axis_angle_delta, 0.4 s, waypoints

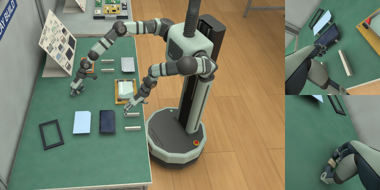R 693 -190 798, -1 -1 -100, 95 32 -1, 17, tips 14 19 91, 14 60 91, 5 37 62, -8 34 56. L 447 132 873, -13 2 -99, -99 9 13, 81, tips 12 27 93, 18 -106 93, 3 -107 94, -10 -107 91. Base. Camera 912 1007 2004, -35 -60 -72, -89 46 4

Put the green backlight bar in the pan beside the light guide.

right position: 0.0 0.0 -0.3; rotation: 0.39 0.64 0.67 0.7; gripper: 1.3; thumb: 0.0 0.4 0.0; index: 0.0 -0.3 0.1; middle: 0.0 0.0 0.0; ring: 0.0 0.0 0.0
left position: 0.0 0.0 0.0; rotation: 0.13 0.00 -0.99 0.8; thumb: 0.0 0.0 0.0; index: 0.0 0.0 -0.1; middle: 0.0 0.0 0.1; ring: 0.0 0.0 0.0
base: 0.0 0.0 0.0
